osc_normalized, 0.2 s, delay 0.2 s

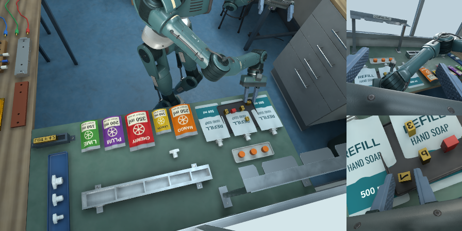R 521 -50 36, 43 -48 -76, -75 -67 0, 32. L 389 138 342, 42 -90 -7, -90 -43 2, 110. Base. Camera 491 -722 879, -22 38 -90, 78 63 8

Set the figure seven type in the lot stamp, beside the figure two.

[0.001, -0.001, -0.003, 0.000, 0.000, 0.000, 1.00, 0.000, 0.000, 0.000, 0.000, 0.000, 0.000, -1.00, 0.000, 0.000, 0.000]
